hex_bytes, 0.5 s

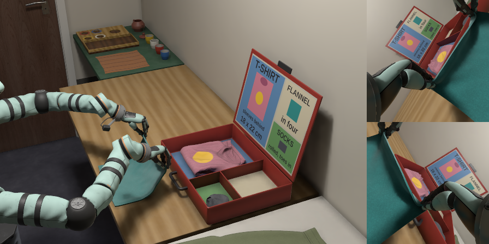R -88 989 1370, 32 94 13, 69 -32 65, 0, tips 11 36 105, 18 42 105, 3 43 106. L -172 986 1577, 32 94 13, -95 32 -2, 0, tips 14 -34 106, 18 -44 106, 3 -38 105. Base. Camera 1882, -1 51 86, 100 2 0

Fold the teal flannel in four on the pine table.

8317817E07D17F8802FFF80080080080080080080080080082F87F7DF8287F97FDFFF800800800800800800800800800800800800
